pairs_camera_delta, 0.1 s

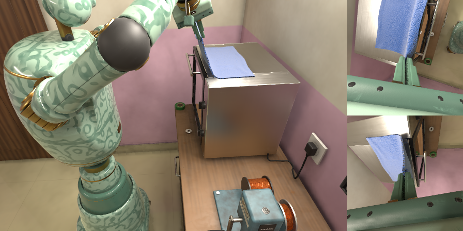R 87 -268 717, 35 41 84, -91 34 21, 3. L 79 -444 954, 41 85 33, -91 35 22, 4. Camera 1557, -4 -80 -60

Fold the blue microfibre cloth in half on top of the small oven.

R: position x=+2 y=+1 z=+0 rotation rx=+0.0 ry=+0.1 rz=-0.1 grip=-3 | L: position x=+2 y=+1 z=+0 rotation rx=+0.0 ry=+0.0 rz=-0.1 grip=-3
